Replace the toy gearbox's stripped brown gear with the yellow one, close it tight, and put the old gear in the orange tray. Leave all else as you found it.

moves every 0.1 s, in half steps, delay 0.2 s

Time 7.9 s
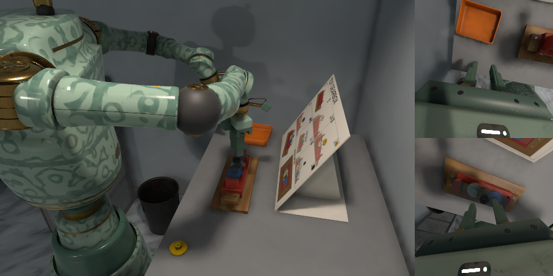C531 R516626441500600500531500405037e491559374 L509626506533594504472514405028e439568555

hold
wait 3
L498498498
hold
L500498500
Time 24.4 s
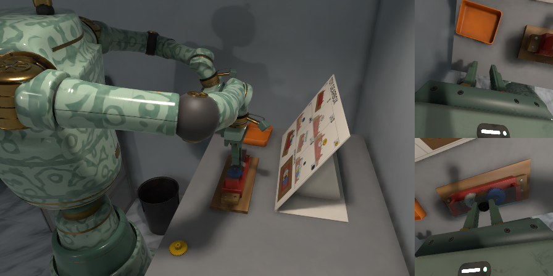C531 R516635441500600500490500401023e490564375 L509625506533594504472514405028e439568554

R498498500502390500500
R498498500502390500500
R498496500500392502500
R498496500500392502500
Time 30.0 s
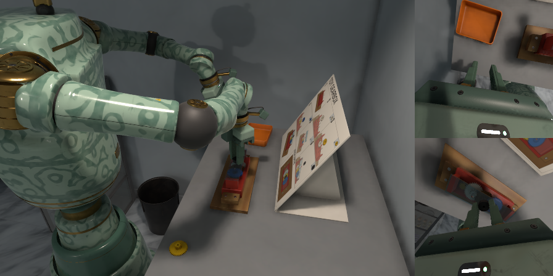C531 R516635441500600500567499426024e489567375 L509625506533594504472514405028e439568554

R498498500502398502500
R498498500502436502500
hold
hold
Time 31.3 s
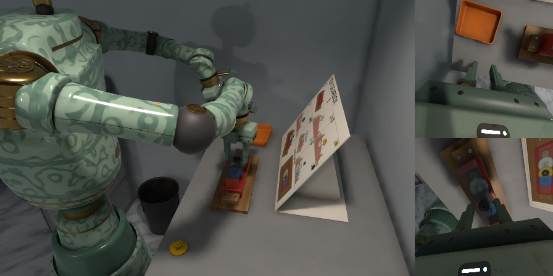C531 R515635441500600500579500439046e489568375 L509626506533594504472514405028e439568554

R498498500498610500500
R498500500498608500500
R500500500500608498500
R500500498500610500500
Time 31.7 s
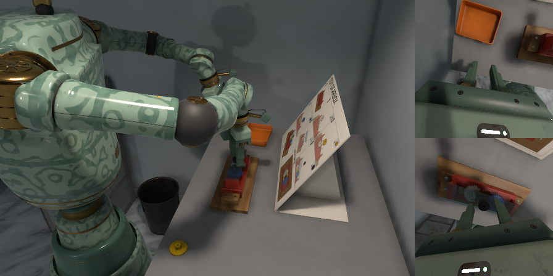C531 R515634441500600500508500400046e490564375 L509626506533594504472514405028e439568554

R498498498500610500500e505480503
R500498500500608500500
R498498500498608500500
R498498498498610500500
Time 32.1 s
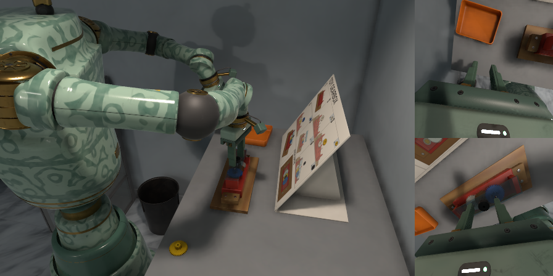C531 R516635441500600500431500427046e491561376 L509626506533594504472514405028e439568554

R500500498500610500500e505476505
R500498500500608500500
R498498500500608500500
R498498500500610500500
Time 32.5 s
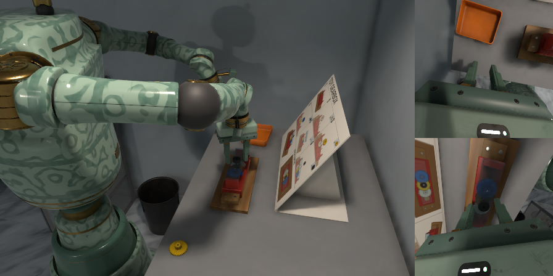C531 R516635441500600500400500502046e492556377 L509626506533594504472514405028e439568554

R500498498498608500500
R500500498498608500500
R500500500500610500500e500474512
R498498500500604500500
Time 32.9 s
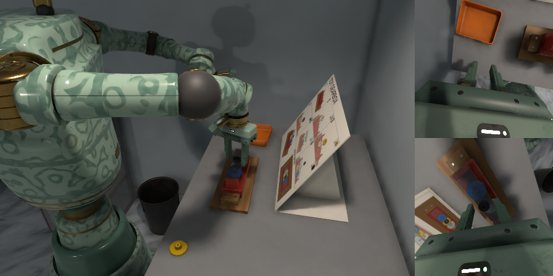C531 R516635441500600500434500575046e492552379 L509625506533594504472514405028e439568554

R498498500500582500500
R498500498500554500460
R500498500500520500460
R500498500500490500473
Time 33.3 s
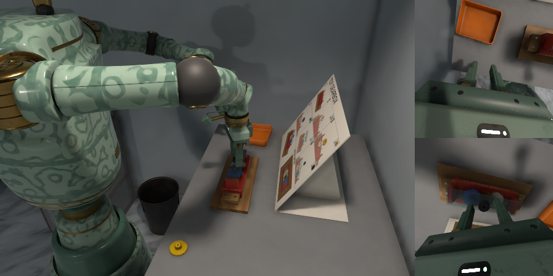C531 R515635441500600500491500600028e492548381 L509626506533594504472514405028e439568554

R500498498500460500500
R500498500500434500500
R500498500500412500500
R500498500502398500500
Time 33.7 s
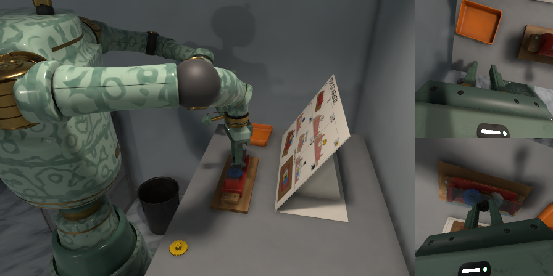C531 R515635441500600500465500594023e492550380 L509626506533594504472514405028e439568554

R500498500502392500500e500516492
R500498500502390500500
R500498500500392500500
R498498500500392502500
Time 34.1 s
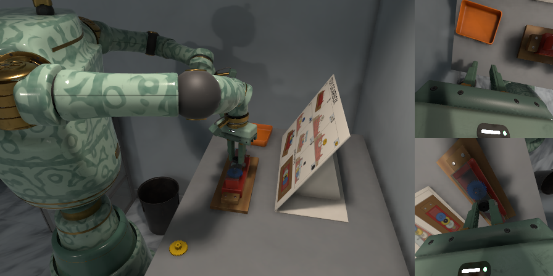C531 R515635441500600500408500539023e492554378 L509625506533594504472514405028e439568554

R498498500502390502500
R498498500502390502500
R498498500500392502500e497514496
R498498500500392500500
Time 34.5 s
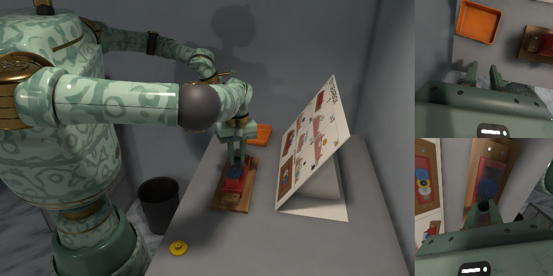C531 R516635441500600500414500449023e491559376 L509625506533594504472514405028e439568554

R498498500500390500500
R498498500500390502500
R498498500500390502500
R498498500500390500500
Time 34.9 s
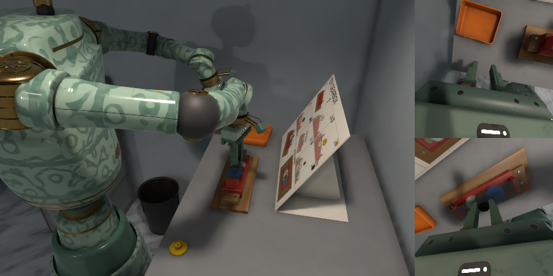C531 R516635441500600500469500405023e490563375 L509626506533594504472514405028e439568554

R498498500502390500500e498510498
R498498500502392502500
R498498500500392502500
R498496500500390500500
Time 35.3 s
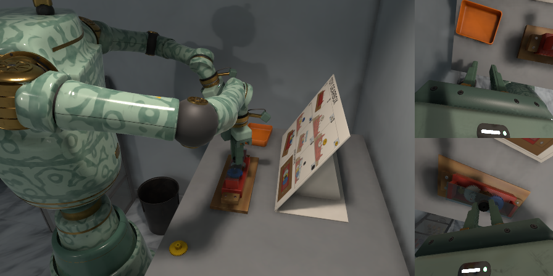C531 R516635441500600500550500413023e490566375 L509625506533594504472514405028e439568554

R498496500502390500500
R498496500502398502500
R498496500500438500500
R498498500500480500500
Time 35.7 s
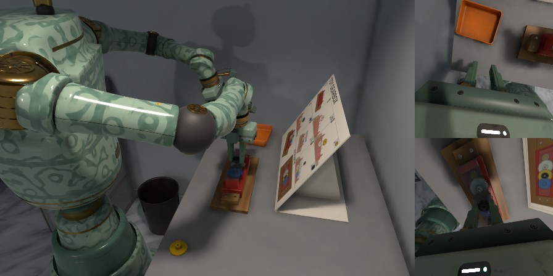C531 R516635441500600500597500477023e489570375 L509626506533594504472514405028e439568554

hold
R498498500500500500500
R498498500500502500522
R498498500500520500500
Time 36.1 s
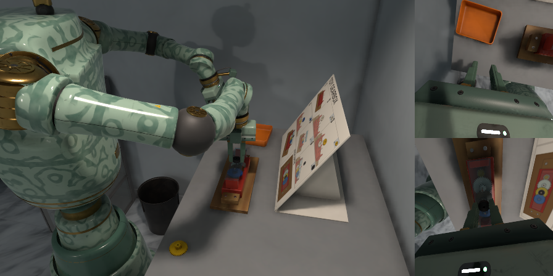C531 R516635441500600500599500486023e488570375 L509625506533594504472514405028e439568554

R498498498500542500500
R500498498500572500500
R500498500500596500500e506482499
R500500500500606500500
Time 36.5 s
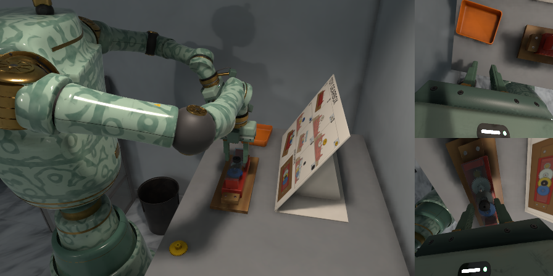C531 R515634441500600500589500455045e489569375 L509626506533594504472514405028e439568554

R500500500500608500500
R500498498500610500500
R498498498498610500500
R498498500498608500500
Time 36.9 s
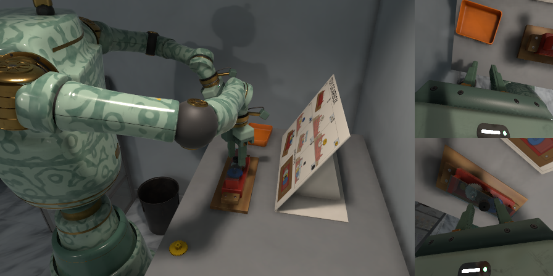C531 R515634441500600500518500402045e490565375 L509625506533594504472514405028e439568554

R500500500500608498500e505478503
R500498500500610498500
R500498498500610500500
R500498498500610500500
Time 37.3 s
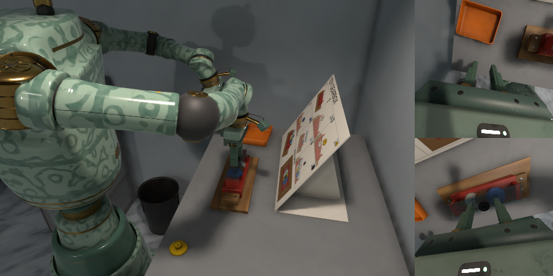C531 R515634441500600500448500415045e491561376 L509625506533594504472514405028e439568554

R498500498498608500500
R498498500500608500500
R500498500500610500500e503476507
R498500500500610500500
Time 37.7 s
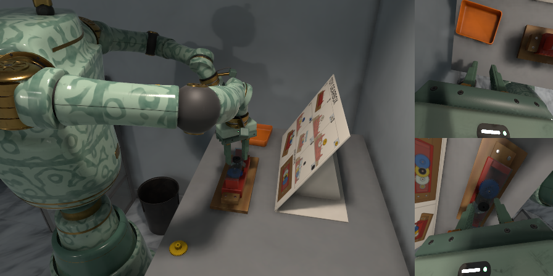C531 R516634441500600500402500481045e491558376 L509626506533594504472514405028e439568554

R500498500500608500500
R500498498500608500500
R500498498498610500500
R498498500500610500500e501474514
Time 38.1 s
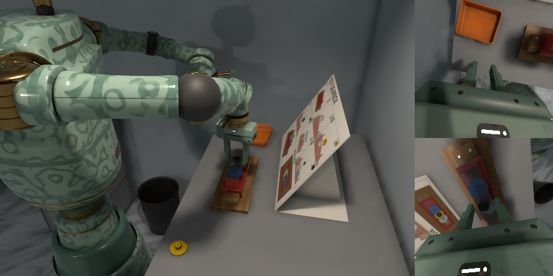C531 R516634441500600500427500568045e492553378 L509625506533594504472514405028e439568554

R498500500500604500500
R498498500500582500500
R500498498500554500460
R500498498500520500460
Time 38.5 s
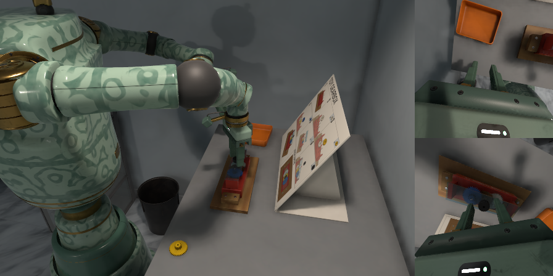C531 R515634441500600500483500599045e492548380 L509626506533594504472514405028e439568554

R498500500500490500460
R500500498500458500500
R500500500500434500500
R500500500500412500500
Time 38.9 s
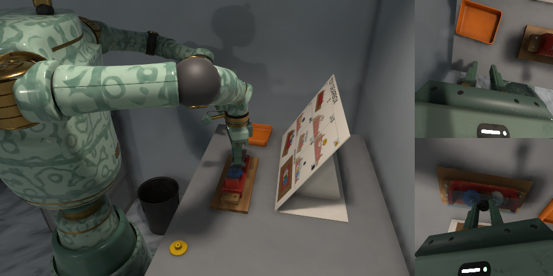C531 R515634441500600500478500598023e492549380 L509626506533594504472514405028e439568554

R500500500500398500500e498518492
R500500500500392500500
R498500500500390500500
R498500500502390502500
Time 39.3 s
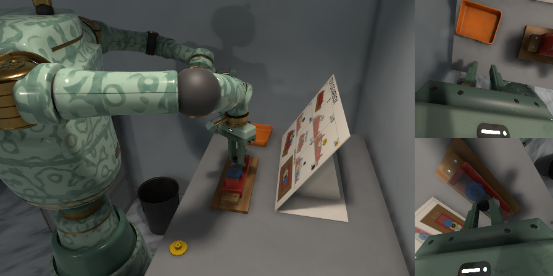C531 R516634441500600500419500558023e492553378 L509625506533594504472514405028e439568554

R498500500500392502500
R498498500500392500500e499516496
R498498500500390502500
R498498500500390502500
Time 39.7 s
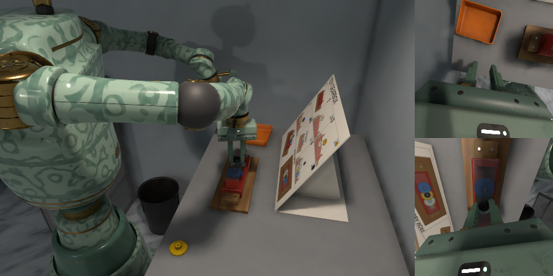C531 R516634441500600500402500479023e491558376 L509626506533594504472514405028e439568554

R498498500502390502500
R498498500502392502500e497514496
R498498500500392500500
R498498500500390500500
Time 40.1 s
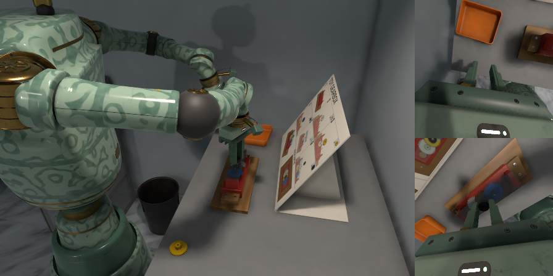C531 R516634441500600500459500409023e491562375 L509625506533594504472514405028e439568554

R498498500502390500500
R498498500502392500500
R498498500500392502500
R498500500500390500500
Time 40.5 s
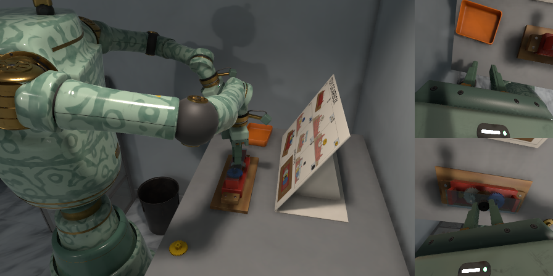C531 R516634441500600500531500405023e490566375 L509625506533594504472514405028e439568554

R498500500502390500500e498510498
R498498500500392502500
R500498500500400500500
R500500500500436500500
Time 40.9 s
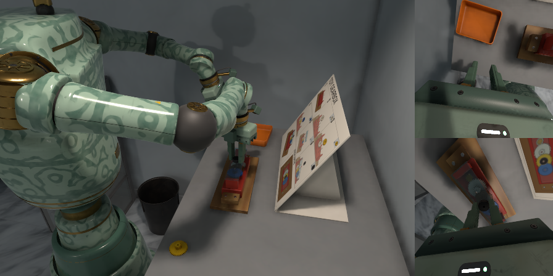C531 R515634441500600500591500459023e489568375 L509625506533594504472514405028e439568554

hold
hold
hold
R498496500
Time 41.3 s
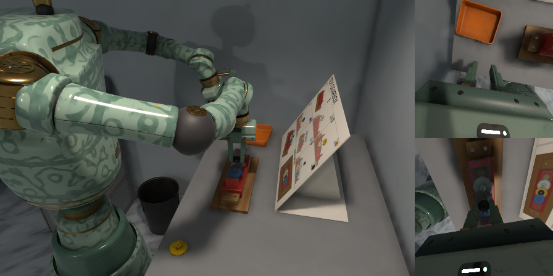C531 R516634441500600500599500486023e489569375 L509626506533594504472514405028e439568554

R498492500
R500488500
R500488500
R500490498
hold
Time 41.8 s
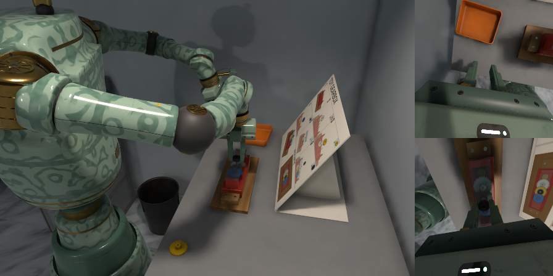C531 R516633441500600500599500486023e489568375 L509625506533594504472514405028e439568554

hold
hold
R498496500
R498492498500502500500
R496490491500516500500
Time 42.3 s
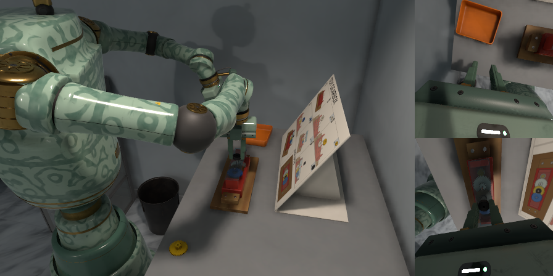C531 R516632441500600500599500486023e489568374 L509626506533594504472514405028e439568554

R492492481500530500500
R488494470500536500500
R484492458500536500500
R482490449500536500500
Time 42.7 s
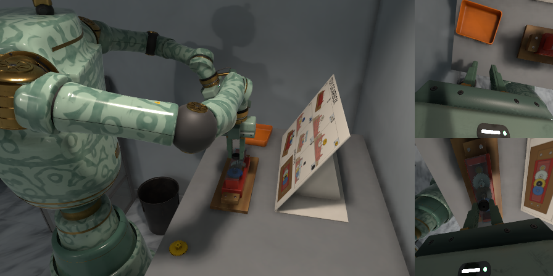C531 R514630438500600500596500471023e489566370 L509626506533594504472514405028e439568554

R479490443500536500500
R476492441500536502500
R476494441498538502500
R478500439498538502500
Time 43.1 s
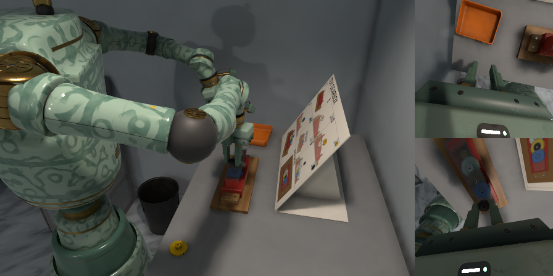C531 R510628427501600500584500446023e489564356 L509626506533594504472514405028e439568554

R478506439498536500500
R479518443500536500500
R480532449500536500500
R483542454500536502500
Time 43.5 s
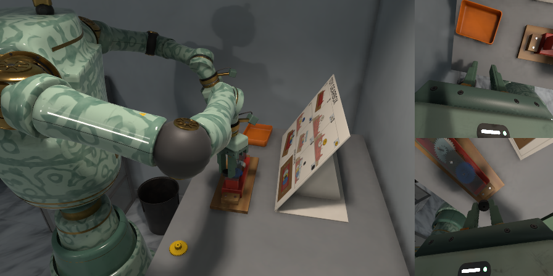C531 R506629414500600500565500424023e485563344 L509625506533594504472514405028e439568554

R484546460500538502500
R484548462498538500500
R485548464498536498500
R487546466500536498500
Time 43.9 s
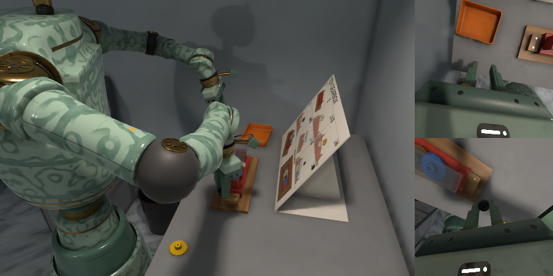C531 R502640403499600500537500407023e480567336 L509625506533594504472514405028e439568554

R488542470500536500500
R491534475500536500500
R492526481500534500500
R496522491500520500500
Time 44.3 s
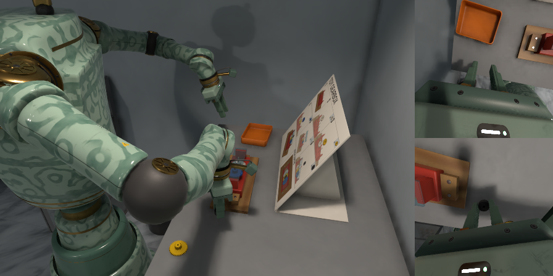C531 R500649397499600500514500401023e476571332 L509625506533594504472514405028e439568554

R497520496500506500500
R500514500
R498510500
R498504500
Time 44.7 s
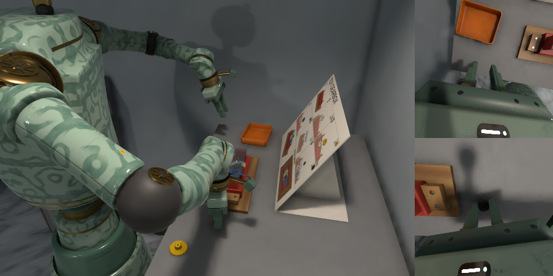C531 R499653395500600500501500400023e475574332 L509625506533594504472514405028e439568554

hold
hold
R500498500500500500513
hold
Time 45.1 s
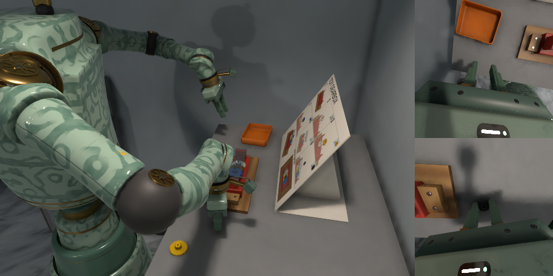C531 R499654395500600500501500400023e475574332 L509625506533594504472514405028e439568554

hold
R500498500
R500494500
R498490500
R498484500
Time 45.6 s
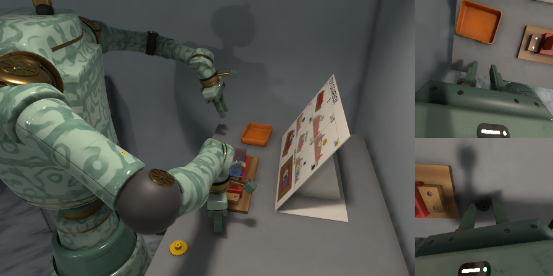C531 R499654395500600500501500400036e475574332 L509625506533594504472514405028e439568554

R500478500500498500522
R503478506503486495500
R505480513505474493500e504488497
R508476519505468493500
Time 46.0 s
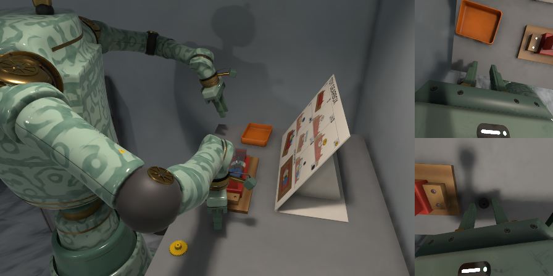C531 R499650396501600501506501400058e475572331 L509625506533594504472514405028e439568554

R509468525507466493500
R512460532507466493500
R513456536505466493500
R514454540505466493500
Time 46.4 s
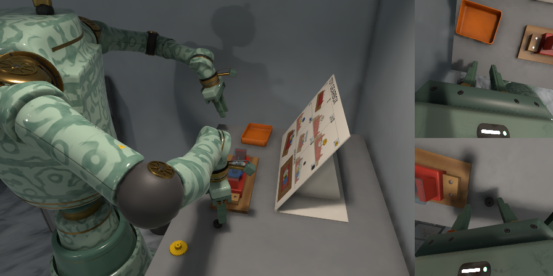C531 R501644400505600505528504404058e477569331 L509625506533594504472514405028e439568554

R514456542507468493500
R517460546507468493500
R518464550507466493500
R519474553505466493500
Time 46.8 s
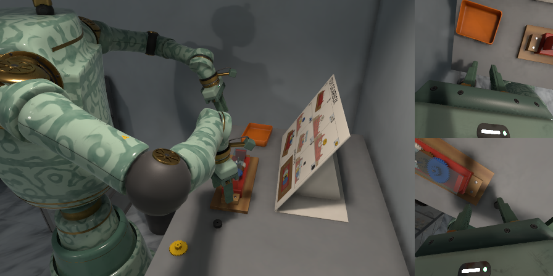C531 R504635409509599511551505414058e480566336 L509625506533594504472514405028e439568554

R519484557507468493500
R520492559507468493500
R520498559507466493500
R520498559507466493500
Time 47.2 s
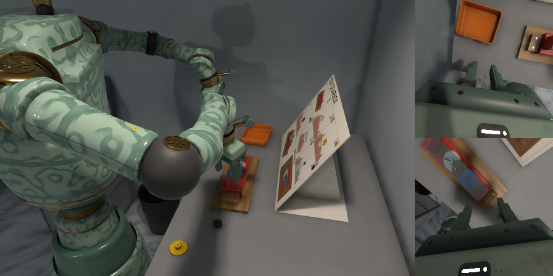C531 R509630421510598518572505430058e484566344 L509625506533594504472514405028e439568554

R520498559507468493500
R519498555507468493500
R516498550507466493500
R512500540506466491500
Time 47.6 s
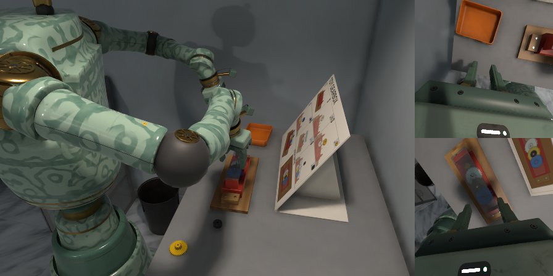C531 R513629434510596525587504451058e486569353 L509625506533594504472514405028e439568554

R510498531506470491500
R505498517505482495500
hold
hold
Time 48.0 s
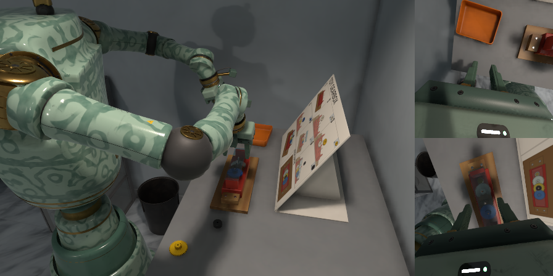C531 R516629443508595531596500473058e487571358 L509625506533594504472514405028e439568554

hold
hold
R500512498
R499524496
R500524498
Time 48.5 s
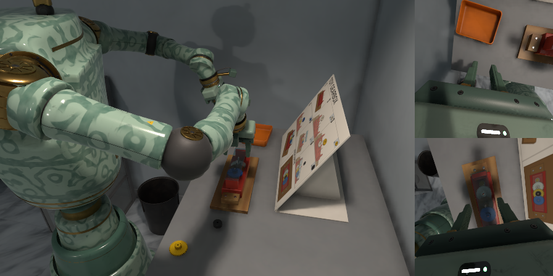C531 R516630443508595532597500474058e487572358 L509625506533594504472514405028e439568554

R500520500
R498516500
R498512498
R500506498
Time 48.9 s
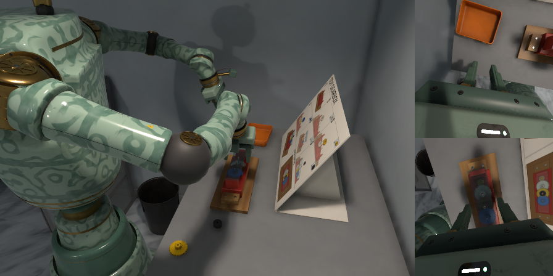C531 R516635442508595531597500474058e486575358 L509626506533594504472514405028e439568554

hold
hold
R498500500500500500460
R498500500500500500460
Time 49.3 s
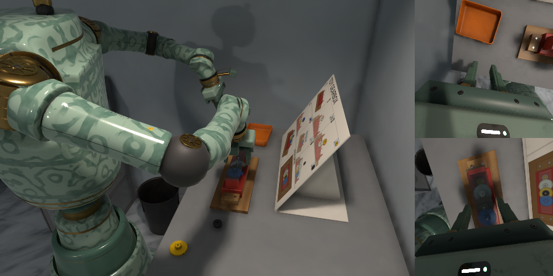C531 R516636442508595531597500474058e485575358 L509625506533594504472514405028e439568554

R500498500500500500461
hold
hold
hold
R498478500
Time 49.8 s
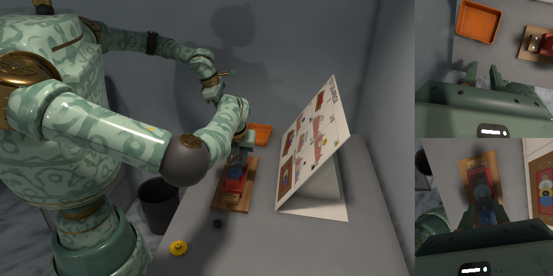C531 R516636442508595531597500474039e485575358 L509625506533594504472514405028e439568554

R499460496500502500500
R500464480498510500500
R500476459498520500500
R502476435500524500500
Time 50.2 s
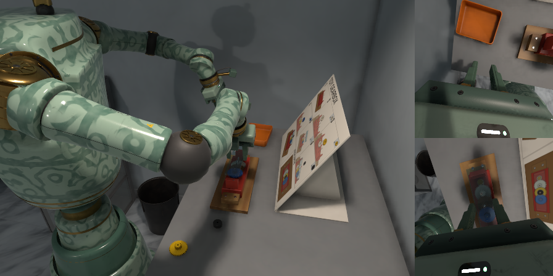C531 R516631441509595531596500471039e486572356 L509625506533594504472514405028e439568554

R502476414500524500500
R502478404500524502500
R501486400500524502500
R499506402500522500500
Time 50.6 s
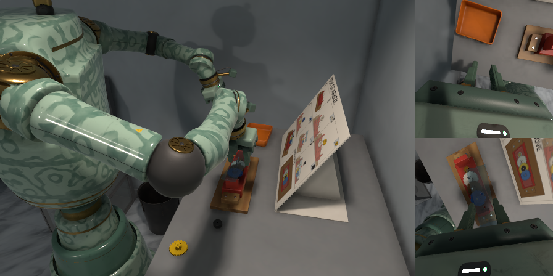C531 R517626423515595529589500453039e482568340 L509625506533594504472514405028e439568554

R500530406498524500500
R502554416498524500500
R500570427500524500500
R500576435500524500500
